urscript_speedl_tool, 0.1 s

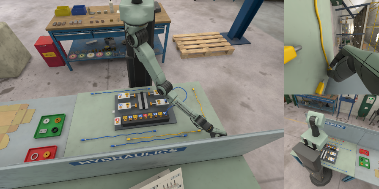R 571 1017 318, 24 66 -71, 96 -4 29, 0, tips 18 43 148, 21 69 150, 8 53 77, -14 50 69. Base. Camera 1033, -1 79 62, 100 1 0

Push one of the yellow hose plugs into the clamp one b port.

speedl(in_tool([-0.101, -0.002, -0.089, 0.10, 0.00, 0.09]), a=5)
rq_move(255)
set_thumb([-0.005, -0.046, 0.030])
set_index([-0.009, 0.044, 0.034])
set_middle([0.000, 0.000, 0.000])
set_ring([0.000, 0.000, 0.000])
set_base([0.000, 0.000, 0.00])
